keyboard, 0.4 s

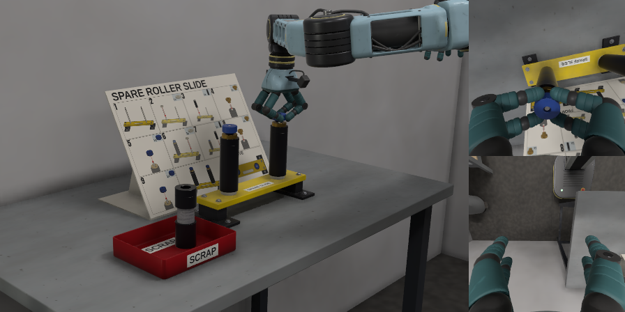R 586 207 1854, 0 100 0, -67 0 -74, 112, tips 19 -66 131, 19 66 131, -19 66 131, -19 -66 131. L 111 342 1528, -1 100 0, -82 0 -57, 6, tips 19 11 107, 19 -11 107, -19 -11 107, -19 11 107. Base. Camera 523, 0 27 96, 100 -2 0

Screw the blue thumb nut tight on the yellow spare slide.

L> e47 x6 thumb 0 -2 0 index 0 3 -1 middle 0 3 0 ring 0 -3 0
